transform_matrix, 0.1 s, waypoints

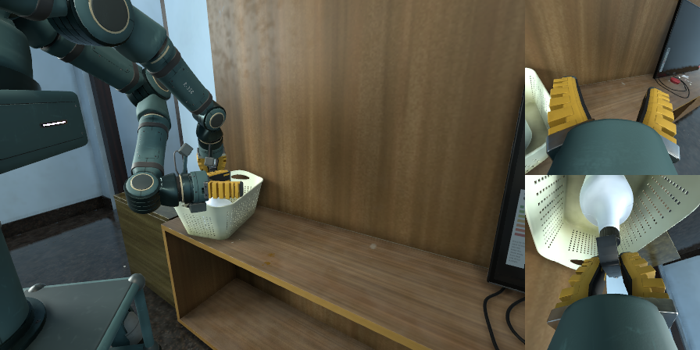R 374 476 199, -9 50 -86, -99 -17 0, 18. L 443 258 213, 96 28 -5, 28 -96 0, 76. Camera 462 -367 411, 8 96 -28, 99 -10 -6
right matrix: 0.141 -0.986 -0.088 0.374 -0.849 -0.166 0.501 0.476 -0.509 0.004 -0.861 0.199; gripper: 0.018
left matrix: 0.050 0.281 0.959 0.443 0.014 -0.960 0.280 0.258 0.999 0.000 -0.052 0.213; gripper: 0.076

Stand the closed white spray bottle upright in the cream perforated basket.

right matrix: 0.139 -0.985 -0.099 0.374 -0.856 -0.169 0.489 0.476 -0.499 0.016 -0.867 0.199; gripper: 0.056
left matrix: 0.050 0.291 0.955 0.443 0.017 -0.957 0.291 0.258 0.999 0.001 -0.053 0.213; gripper: 0.075
